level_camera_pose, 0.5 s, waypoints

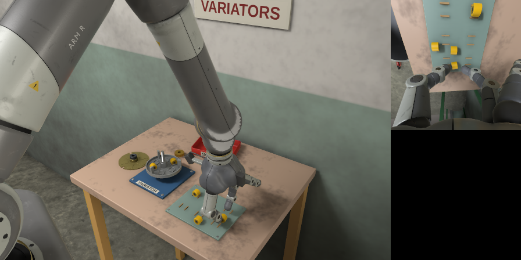R 55 618 649, 6 99 8, 62 -10 78, 24, tips 0 -25 176, 30 125 157, 0 23 178, -30 125 157. Camera 665, -1 50 87, 100 3 0
R514654412506599508562490578024t500500500i500500500m500500500r500500500

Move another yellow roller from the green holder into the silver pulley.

R514658412506599508563490577013t500506500i500499500m500494500
